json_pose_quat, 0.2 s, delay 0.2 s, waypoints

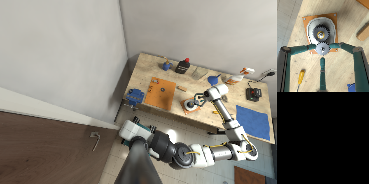R 536 -352 113, 0 0 -100, 99 14 0, 47, tips 0 -30 199, 27 14 199, -26 14 199. Base. Camera 26 15 1096, 32 17 -93, 46 -89 -1
{"arm": {"position": [0.536, -0.352, 0.113], "rotation": [0.001, 0.654, 0.757, -0.001], "gripper": 0.047, "thumb": [0.000, -0.030, 0.199], "index": [0.027, 0.014, 0.199], "middle": [-0.026, 0.014, 0.199]}, "base": [0.000, 0.000, 0.000]}

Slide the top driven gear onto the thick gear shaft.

{"arm": {"position": [0.537, -0.272, 0.142], "rotation": [0.000, 0.654, 0.757, -0.002], "gripper": 0.074, "thumb": [0.000, -0.045, 0.199], "index": [0.039, 0.022, 0.199], "middle": [-0.039, 0.022, 0.199]}, "base": [0.000, 0.001, 0.000]}
